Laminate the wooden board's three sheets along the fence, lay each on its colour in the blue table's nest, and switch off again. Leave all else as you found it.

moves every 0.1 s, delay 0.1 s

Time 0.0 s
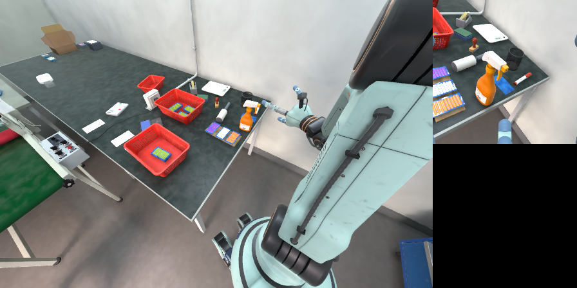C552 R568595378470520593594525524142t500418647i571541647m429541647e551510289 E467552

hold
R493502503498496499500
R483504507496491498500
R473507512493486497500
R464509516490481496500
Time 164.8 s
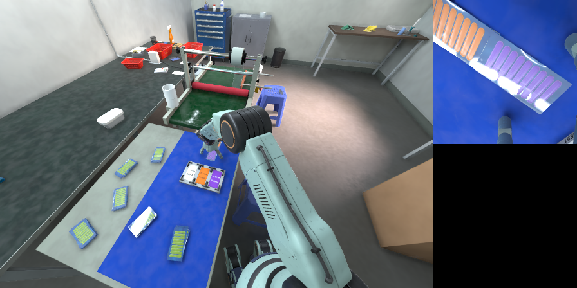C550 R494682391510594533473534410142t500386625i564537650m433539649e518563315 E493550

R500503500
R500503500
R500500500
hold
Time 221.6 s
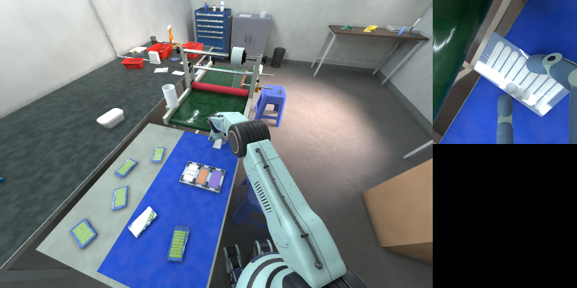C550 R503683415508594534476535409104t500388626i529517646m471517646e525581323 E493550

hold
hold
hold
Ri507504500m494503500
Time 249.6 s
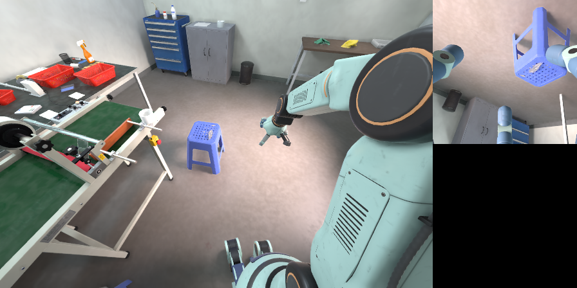C550 R563629373503593538401498513092t500446647i547527647m453527646e554518280 E493550

B535485503
B538484503
B540483503
B542481503
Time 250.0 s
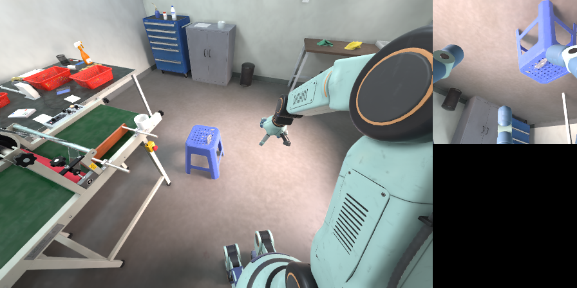C550 R563629373503593538401498513092t500446647i547527647m453527646e553517279 E493550

B545480504
B548480504
B549479504
B552477504
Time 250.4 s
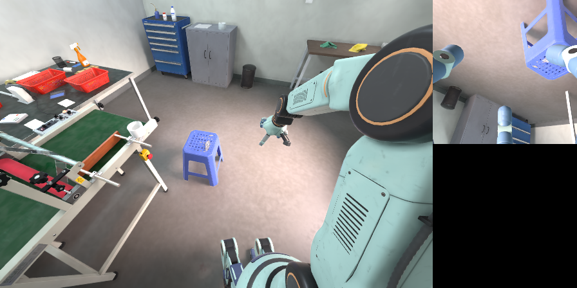C550 R563629373503593538401498513092t500446647i547527647m453527646e553518279 E493550

B554477504
B557476504
B558475505
B559475505
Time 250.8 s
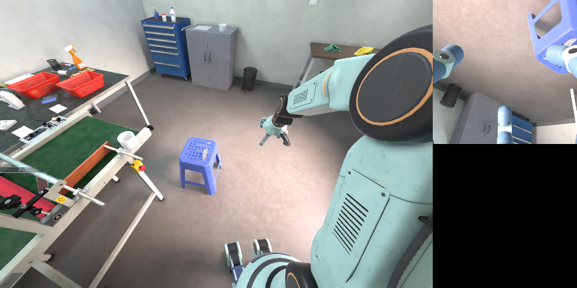C550 R563629373503593538401498513092t500446647i547527647m453527646e553517278 E493550

B561474505
B563473505
B565472505
B565472505
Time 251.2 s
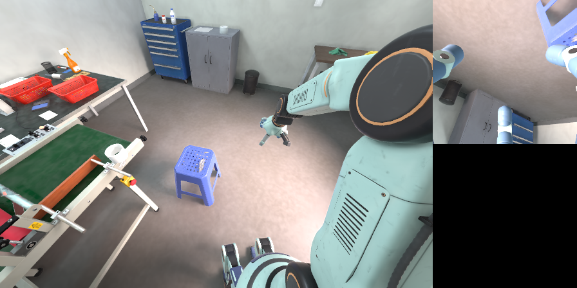C550 R563629373503593538401498513092t500446647i547527647m453527646e553517278 E493550

B567471506
B567472506
B568471505
B568471505
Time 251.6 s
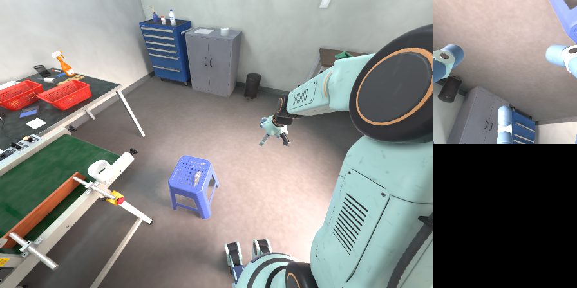C550 R563629373503593538401498513092t500446647i547527647m453527646e553518278 E493550

B569470506
B569470506
B570470505
B569471505
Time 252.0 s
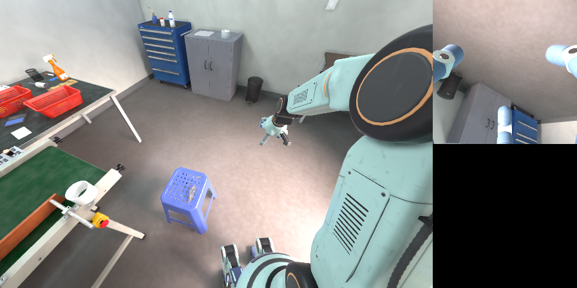C550 R563629373503593538401498513092t500446647i547527647m453527646e554517282 E493550

B570470506
B569471506
B570470505
B567471505
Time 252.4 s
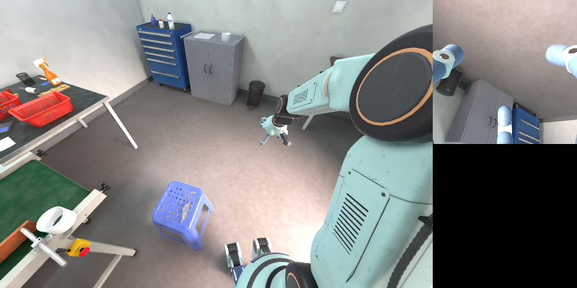C550 R563629373503593538401498513092t500446647i547527647m453527646e553518278 E493550

B567471506
B566472506
B565472505
B565472505
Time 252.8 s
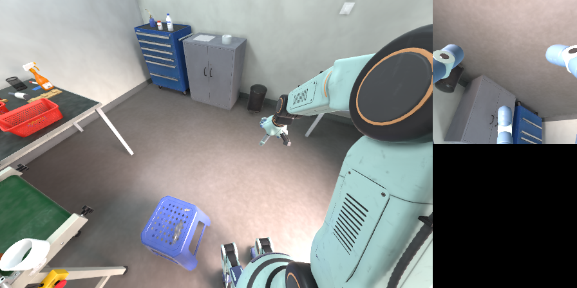C550 R563629373503593538401498513092t500446647i547527647m453527646e553518278 E493550

B563473505
B561474505
B560474505
B558475504
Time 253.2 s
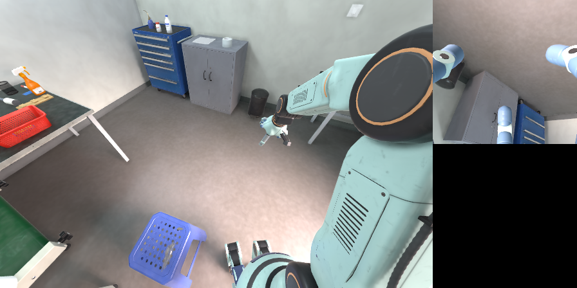C550 R563629373503593538401498513092t500446647i547527647m453527646e553517278 E493550

B557476504
B555477504
B552478505
B551478504
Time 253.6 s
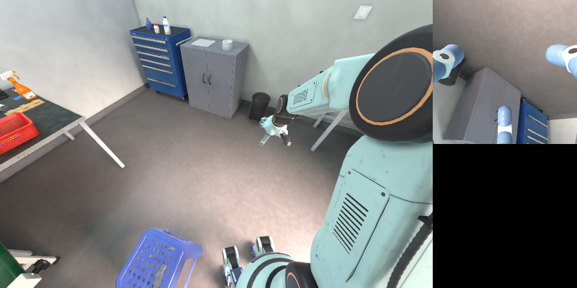C550 R563629373503593537401498513092t500446647i547527647m453527646e553517278 E493550

B548479504
B545480504
B544481504
B542482503
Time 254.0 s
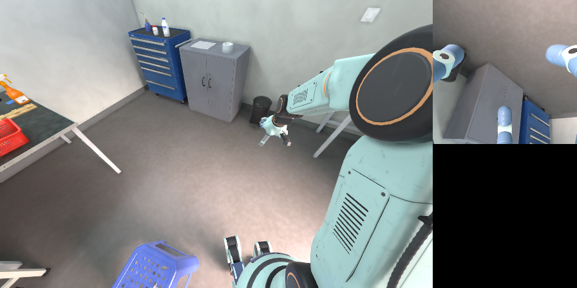C550 R563629373503593538401498513092t500446647i547527647m453527646e553517279 E493550

B538484503
B535485503
B533486503
B530487502
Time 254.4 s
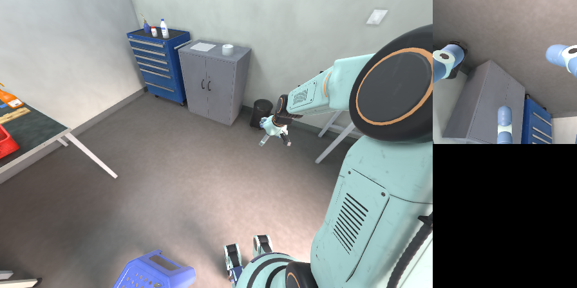C550 R563629373503593538401498513092t500446647i547527647m453527646e554518280 E493550

B527488502
B524489502
B521491502
B518493501
